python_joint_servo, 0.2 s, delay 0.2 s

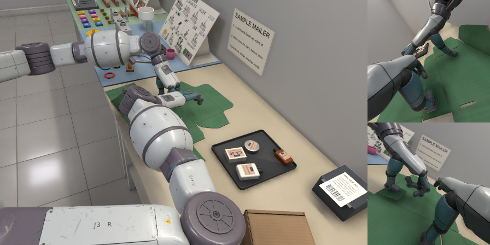R joints 114 39 -88 115 22 -82 93, 808 -52 29, 34 5 -94, 93 -17 32, 119, tips 20 -45 130, 30 160 130, 5 160 132. L joints 106 31 -66 73 110 -70 -60, 851 35 18, 0 -19 -98, 4 98 -19, 25, tips 25 -27 133, 25 -91 135, 8 -54 93. Torso joints 275. Base. Camera 285 -591 690, 53 51 -68, 73 -68 6
right.servo_j([1.984, 0.678, -1.540, 2.010, 0.392, -1.423, 1.622])
right.gripper.move(0.119)
right.move_thumb(0.020, -0.045, 0.130)
right.move_index(0.030, 0.160, 0.130)
right.move_middle(0.005, 0.160, 0.132)
left.servo_j([1.856, 0.537, -1.150, 1.271, 1.915, -1.223, -1.048])
left.gripper.move(0.025)
left.move_thumb(0.025, -0.027, 0.133)
left.move_index(0.025, -0.091, 0.135)
left.move_middle(0.008, -0.054, 0.093)
torso.move(0.275)
base.move(0.000, 0.000, 0.000)

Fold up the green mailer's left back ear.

right.servo_j([1.964, 0.671, -1.563, 2.010, 0.303, -1.435, 1.659])
right.move_thumb(0.024, -0.037, 0.136)
right.move_index(0.030, 0.159, 0.131)
right.move_middle(0.005, 0.160, 0.133)
left.servo_j([1.865, 0.535, -1.143, 1.265, 1.923, -1.243, -1.050])
left.gripper.move(0.021)
left.move_thumb(0.024, -0.030, 0.133)
left.move_index(0.025, -0.087, 0.135)
